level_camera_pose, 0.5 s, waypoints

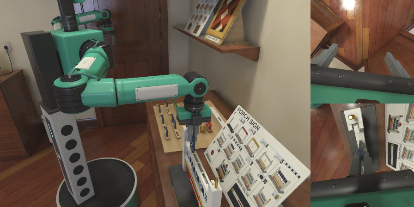R 115 451 618, 0 100 0, 99 0 13, 7. L -377 271 1685, 0 100 0, -67 0 74, 110. Base. Camera 705, -2 44 90, 100 5 0
R529613404500600500599500513007 L406568671500600500433500574110 B500500500

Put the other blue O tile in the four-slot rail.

R529616404499600500599500513000
